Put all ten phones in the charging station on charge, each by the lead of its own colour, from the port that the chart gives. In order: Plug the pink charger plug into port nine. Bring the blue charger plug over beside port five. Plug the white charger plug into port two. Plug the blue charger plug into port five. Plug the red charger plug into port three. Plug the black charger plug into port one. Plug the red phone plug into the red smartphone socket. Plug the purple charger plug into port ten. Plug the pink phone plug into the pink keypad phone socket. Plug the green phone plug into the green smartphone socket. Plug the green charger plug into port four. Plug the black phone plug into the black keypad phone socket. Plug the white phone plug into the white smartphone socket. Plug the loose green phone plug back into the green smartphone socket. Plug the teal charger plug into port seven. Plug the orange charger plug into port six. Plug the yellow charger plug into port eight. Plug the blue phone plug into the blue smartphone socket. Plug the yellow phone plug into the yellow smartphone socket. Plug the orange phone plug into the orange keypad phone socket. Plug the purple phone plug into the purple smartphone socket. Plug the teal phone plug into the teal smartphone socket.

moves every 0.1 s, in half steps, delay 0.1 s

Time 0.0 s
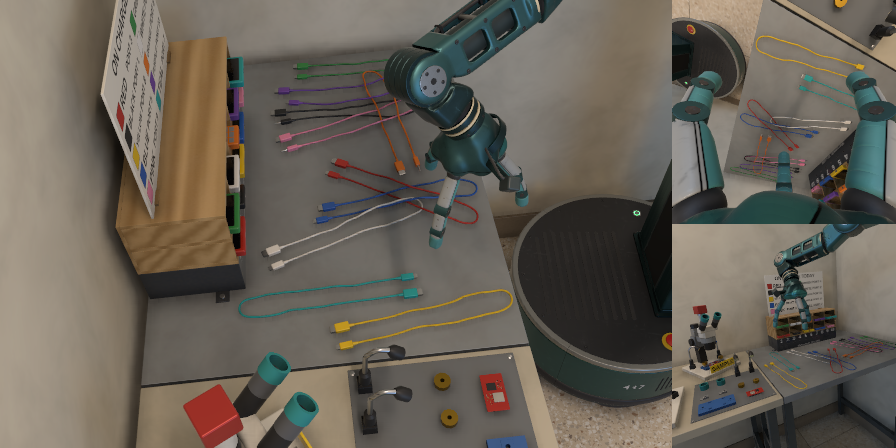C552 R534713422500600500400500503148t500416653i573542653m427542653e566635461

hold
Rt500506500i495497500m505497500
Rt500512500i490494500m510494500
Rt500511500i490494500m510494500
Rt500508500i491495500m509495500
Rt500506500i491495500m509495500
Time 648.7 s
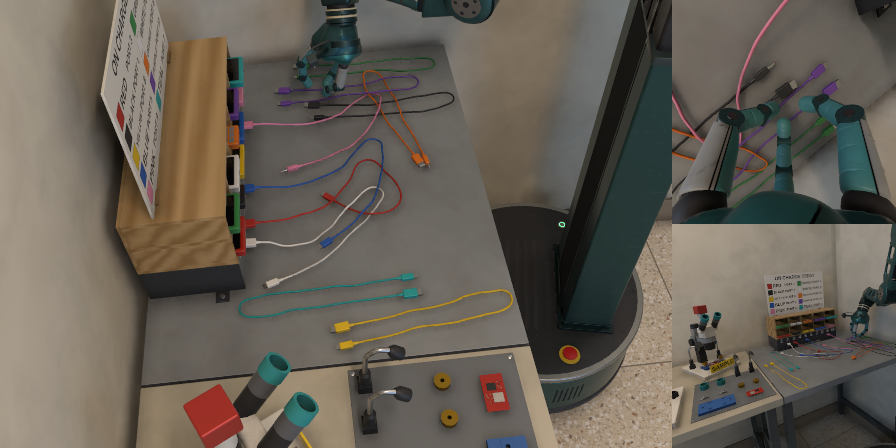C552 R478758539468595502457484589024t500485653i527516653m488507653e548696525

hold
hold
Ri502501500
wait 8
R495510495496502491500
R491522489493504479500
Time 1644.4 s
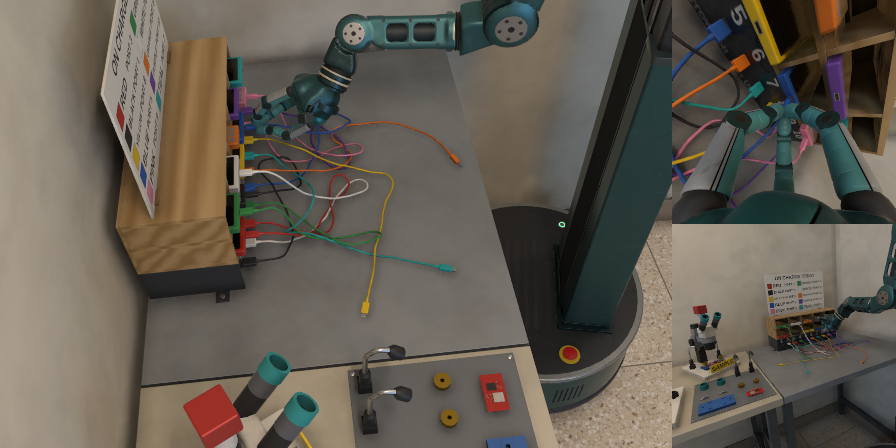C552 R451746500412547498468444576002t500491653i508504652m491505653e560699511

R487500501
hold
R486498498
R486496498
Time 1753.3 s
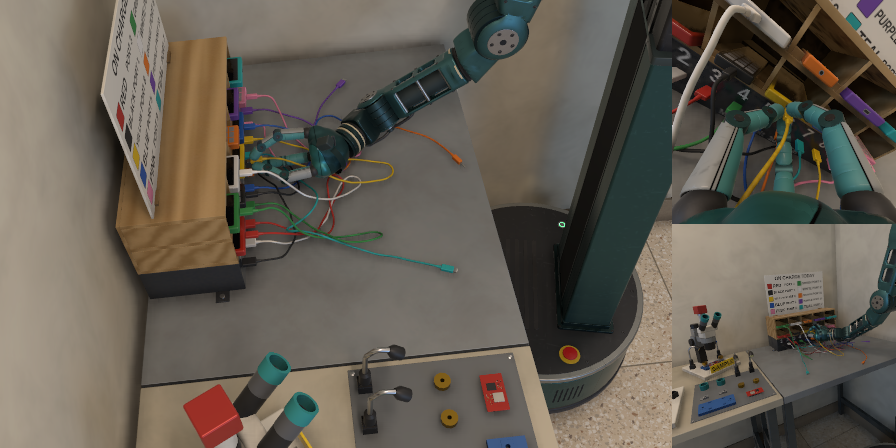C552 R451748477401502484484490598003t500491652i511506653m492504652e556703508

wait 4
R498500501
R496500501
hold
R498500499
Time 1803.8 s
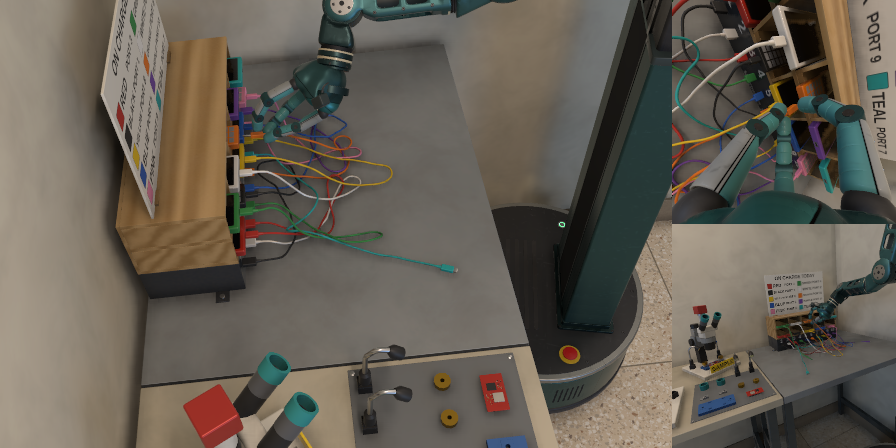C552 R458730479424558470441459570016t500495658i526515652m488507656e556675509

Ri506503500
Ri506504500
Ri506504500
hold
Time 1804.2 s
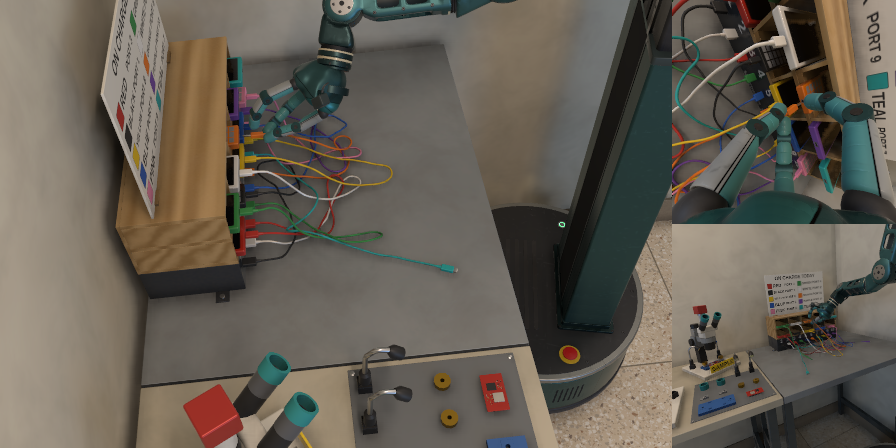C552 R458730479424558470441459570021t500495658i533519652m488507656e556675509

hold
hold
R498498499501500496500
R496496499503500490500
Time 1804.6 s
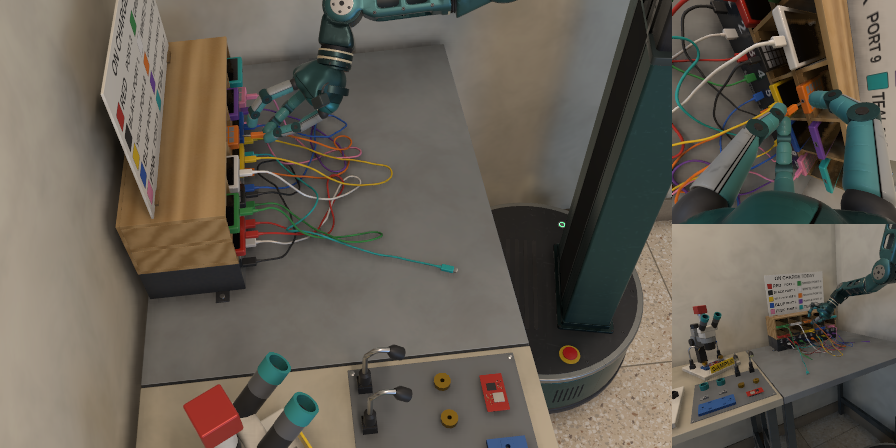C552 R458730479424558470441459570024t500495658i536521652m488507656e556675509

R494496500
R494498500
hold
hold
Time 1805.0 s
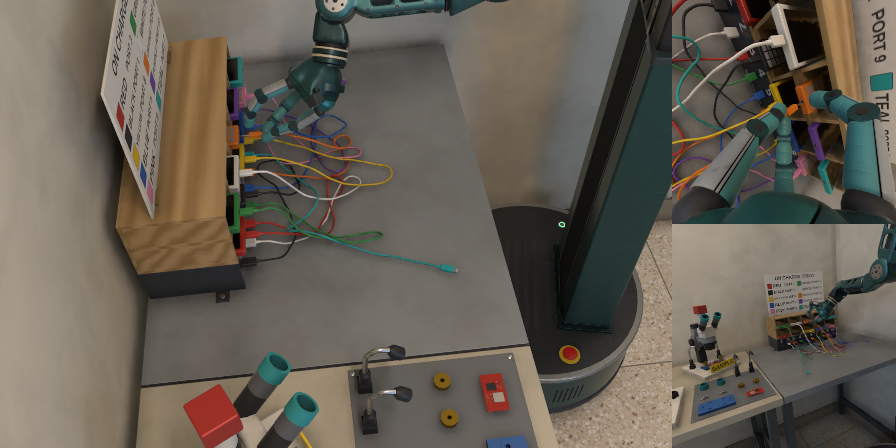C552 R457730479426561471440460569024t500495658i536521652m488507656e554675509

hold
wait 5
R500502500
hold
R496502499
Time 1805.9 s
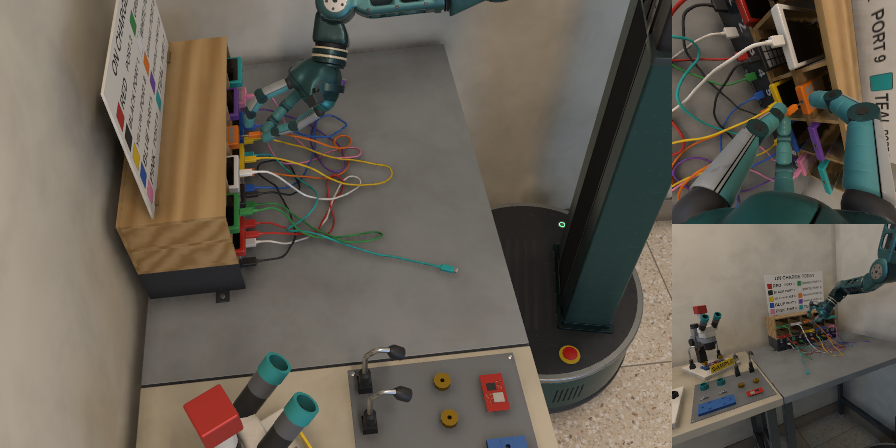C552 R457730479426561471440460569024t500495658i536521652m488507656e554675509

R494500498
hold
R496498499
hold
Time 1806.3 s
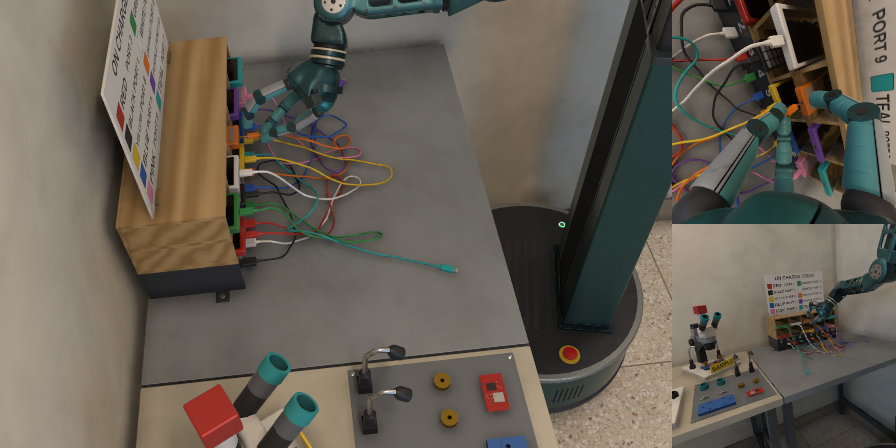C552 R456730478426561471440460569024t500495658i536521652m488507656e553674509

R496500501
R496500501
R494500500
R494500498
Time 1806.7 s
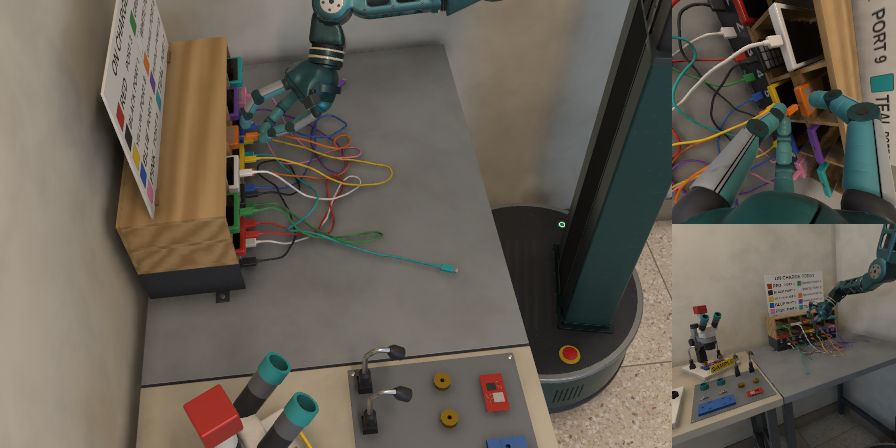C552 R456730478426561471440460569024t500495658i536521652m488507656e552674509

R494500498
hold
hold
hold
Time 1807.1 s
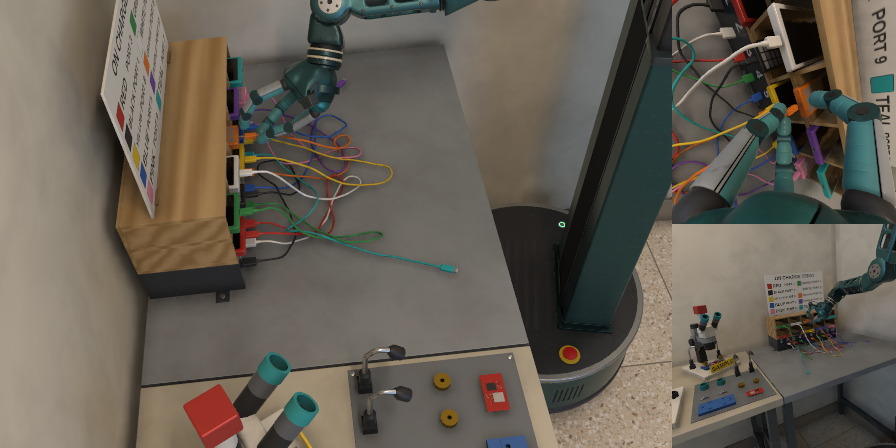C552 R455730478426561471440460569024t500495658i536521652m488507656e551674509

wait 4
R496498501
R494498500
R493498502
R493498502
R491500502
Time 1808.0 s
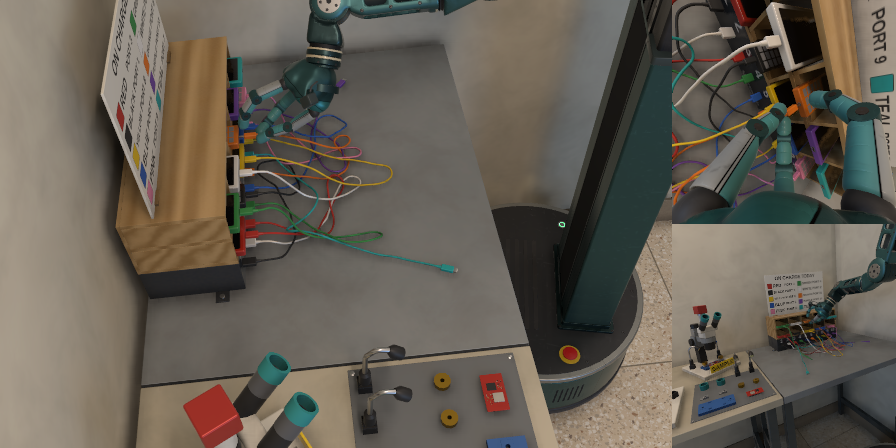C552 R455730478426561471440460569024t500495658i536521652m488507656e551674509

hold
R494500498
R494498498
R492498498
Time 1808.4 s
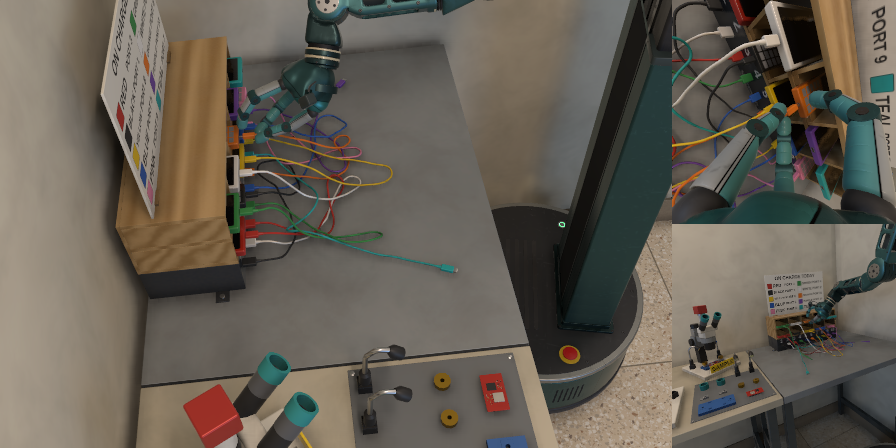C552 R454730478427561471440460569024t500495658i536521652m488507656e550674509

R492498500
hold
hold
hold
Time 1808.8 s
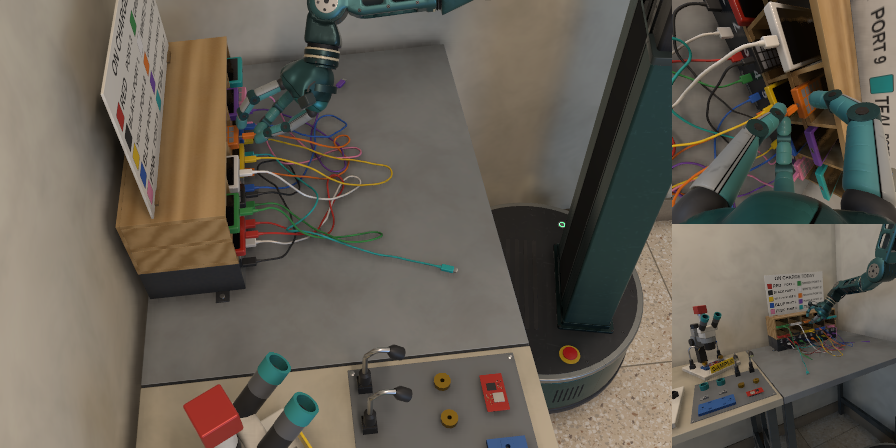C552 R454730478427561471439461569024t500495658i536521652m488507656e550673509

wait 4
R492498500
hold
R490498499
R489498501
R487498501
hold
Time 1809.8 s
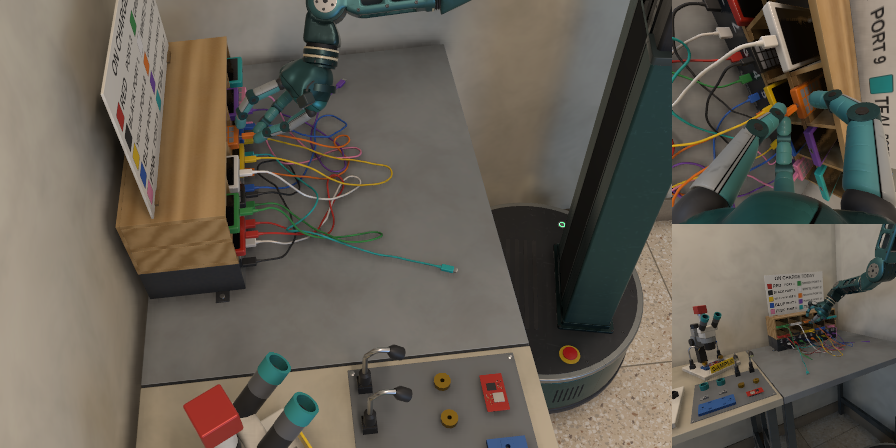C552 R454730478427562471439461569024t500495658i536521652m488507656e549673509

R488500499
R488500499
R486498498
R486496498
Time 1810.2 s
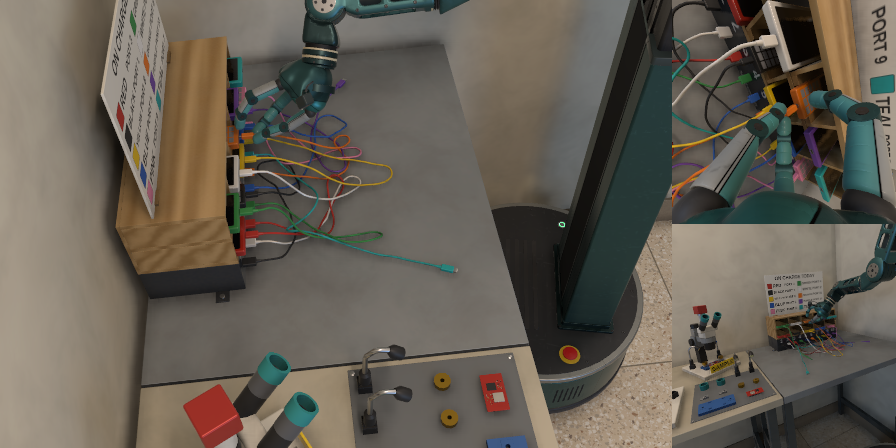C552 R453730478427562471439461569024t500494658i536521652m488507655e549673509

R486496498i502501501
R484496500
Ri502501500
hold
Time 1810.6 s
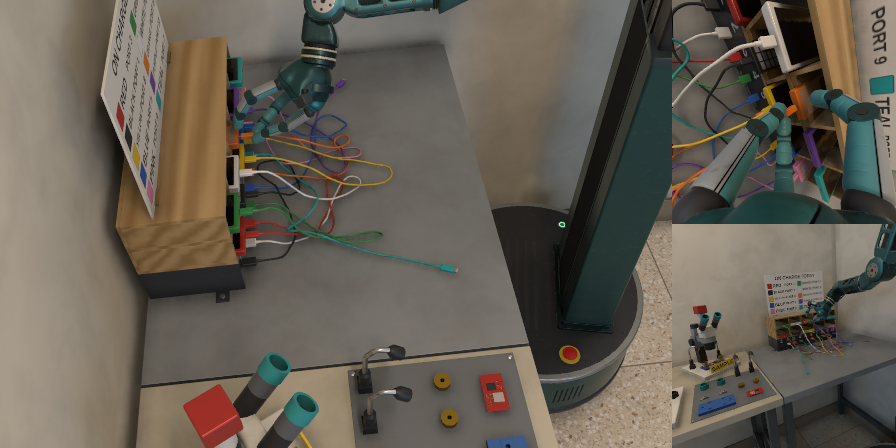C552 R453730478427562471439461569025t500494658i538522653m488507655e548673509

hold
R490498499
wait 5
R490498499
hold
hold
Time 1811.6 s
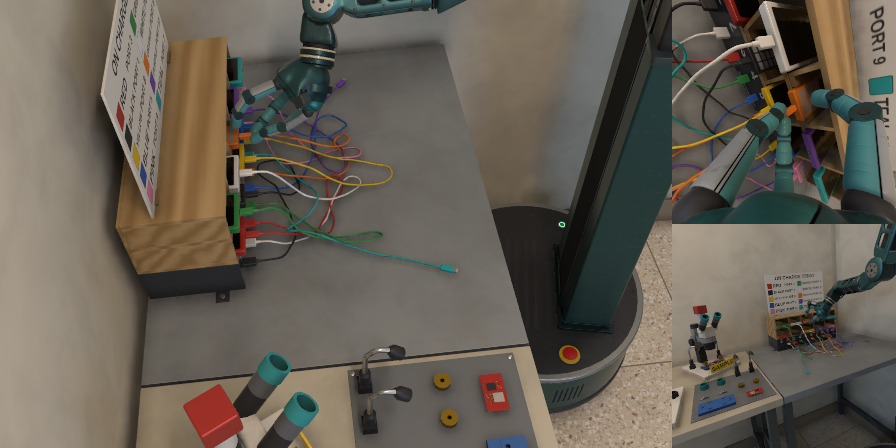C552 R452730478427562471439461569026t500494658i538522652m488507655e548673509

R487498501
hold
R487498501
R488498499
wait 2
